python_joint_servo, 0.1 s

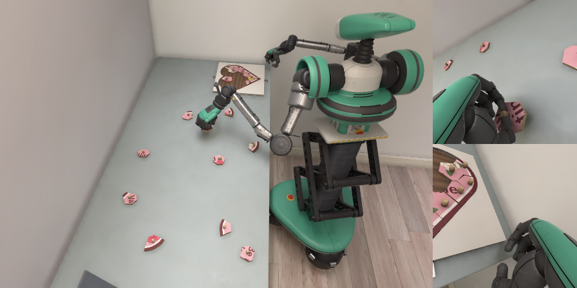R joints 86 -11 -86 48 53 -55 38, 611 196 868, 3 1 -100, 88 48 3, 10, tips 18 29 106, 18 65 108, 7 44 74, -10 40 66, -21 40 59. L joints -30 20 70 126 16 -100 57, 114 644 869, 0 0 -100, 23 -97 0, 2, tips 17 -34 107, 19 -57 108, 6 -45 66, -10 -42 59, -22 -40 54. Torso joints 225. Base. Camera -1077 765 1942, 70 -10 -70, -14 -99 0
right.servo_j([1.504, -0.200, -1.495, 0.832, 0.926, -0.952, 0.669])
right.gripper.move(0.010)
right.move_thumb(0.018, 0.029, 0.106)
right.move_index(0.018, 0.065, 0.108)
right.move_middle(0.007, 0.044, 0.074)
right.move_ring(-0.010, 0.040, 0.066)
right.move_little(-0.021, 0.040, 0.059)
left.servo_j([-0.532, 0.345, 1.228, 2.202, 0.272, -1.738, 0.988])
left.gripper.move(0.002)
left.move_thumb(0.017, -0.034, 0.107)
left.move_index(0.019, -0.057, 0.108)
left.move_middle(0.006, -0.045, 0.066)
left.move_ring(-0.010, -0.042, 0.059)
left.move_little(-0.022, -0.040, 0.054)
torso.move(0.225)
base.move(0.000, 0.000, 0.000)

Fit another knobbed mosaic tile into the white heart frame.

right.servo_j([1.502, -0.200, -1.495, 0.831, 0.925, -0.951, 0.669])
right.move_little(-0.022, 0.040, 0.059)
left.servo_j([-0.530, 0.373, 1.131, 2.269, 0.330, -1.677, 0.913])
left.gripper.move(0.000)
left.move_thumb(0.018, -0.037, 0.105)
left.move_index(0.019, -0.054, 0.107)
left.move_little(-0.021, -0.040, 0.053)
